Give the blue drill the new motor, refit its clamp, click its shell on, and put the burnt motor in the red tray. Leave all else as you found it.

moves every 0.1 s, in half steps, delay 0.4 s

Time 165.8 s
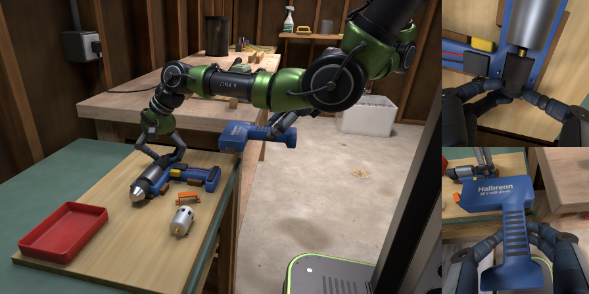C526 R536574424437576515523500597031t500476644i512524646m488524646e640533489 L464596420505600499400505507019t500519626i512474630m488491630e554530379

L514498498502500512500t500476482i500525488m500519486
L514496498503500518500i500525488m500513491
L512500498505500517500t500477483i500529486m500505500
L510506498505500515500t500479485i500529485m500507497
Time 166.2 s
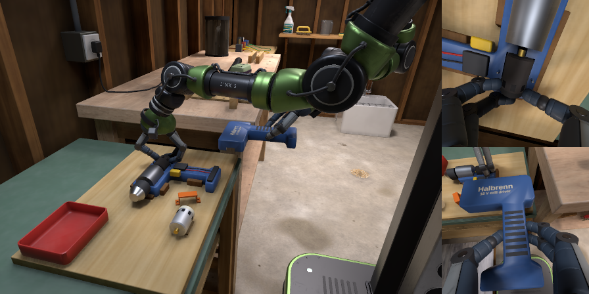C526 R536574424437577515523500597031t500476644i512524646m488524646e640533489 L464596420504600499400505507014t500517625i512474629m488498627e555530379

Li500530484m500507496
L508508497501500504500t500478484m500507495
L508510497
hold
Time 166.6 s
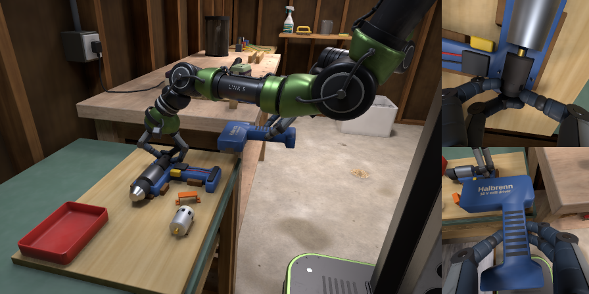C526 R535574424438577515523500597031t500476644i512524646m488524646e640533489 L464595420496600501400496507008t500514624i512472631m488507622e559533377

hold
L508500497499500496500t500483489i500524489m500505496
L508492497498500490500t500494497i500509498m500502499
L506492497497500480500t500501500i500499500m500499500
L504494497496498476500t500502500i500497500m500498500
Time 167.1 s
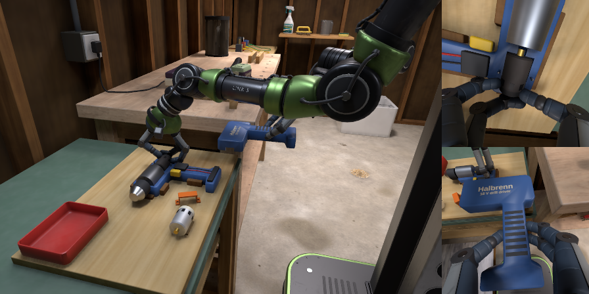C526 R536574424438577515523500597031t500476644i512524646m488524646e640533489 L464595420494600501400494508007t500514625i512472631m488508623e561533376

L504498499497498480500t500503500i500495500m500496500
Lt500510502i500490506m500483503
Lt500509503i500494503m500475505
Lt500508503i500499499m500474506
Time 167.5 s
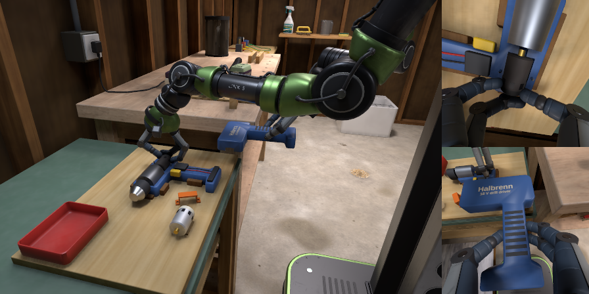C526 R535574424438577515523500597031t500476644i512524646m488524646e640533489 L465595420500600500400500508008t500515625i512474631m488508623e559532377

Li500502496m500479505
L500498498t500502502i500502496m500488503
Li500502498
Lt500501501i500504500
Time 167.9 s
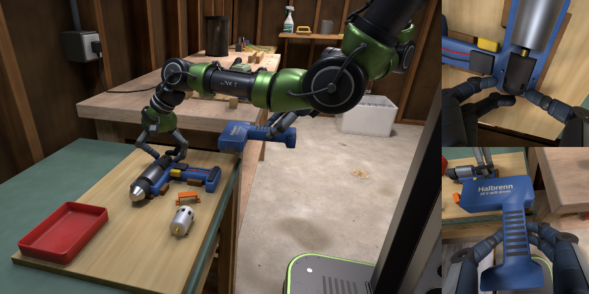C526 R536574424438577515523500597031t500476644i512524646m488524646e640533489 L465595420507600498400507507032t500525628i512466634m488486628e555530379

L500500498i500505500
hold
L500500498
hold
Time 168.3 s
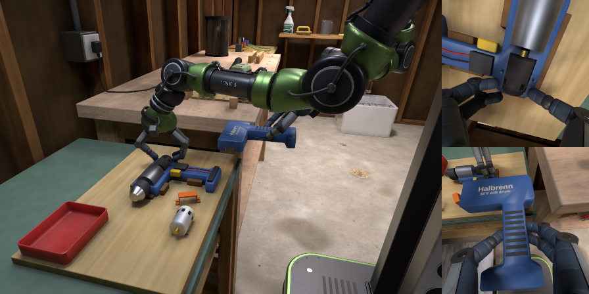C526 R536574424438577515523500597031t500476644i512524646m488524646e640533489 L465595420507600498400507507038t500527629i512469630m488474630e555530379

hold
L500500500t500495500i500505500m500505500
L502504500
L502506500t500495500i500505500m500505500
L502510500t500495500i500499500m500505500
